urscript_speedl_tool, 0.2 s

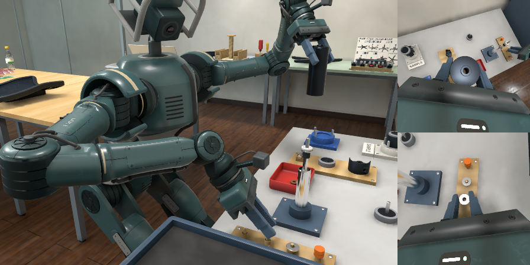R 137 409 553, 62 77 -16, -24 -1 -97, 23. L 346 129 933, 29 76 -58, -89 0 -45, 49. Base. Camera 1245, 0 35 94, 100 1 0

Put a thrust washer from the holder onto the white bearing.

speedl(in_tool([0.109, -0.019, -0.139, 0.00, 0.00, 0.00]), a=5) # right
rq_move(205) # right
speedl(in_tool([0.000, 0.000, 0.000, 0.00, 0.00, 0.00]), a=5) # left
rq_move(167) # left
set_base([0.000, 0.000, 0.00])
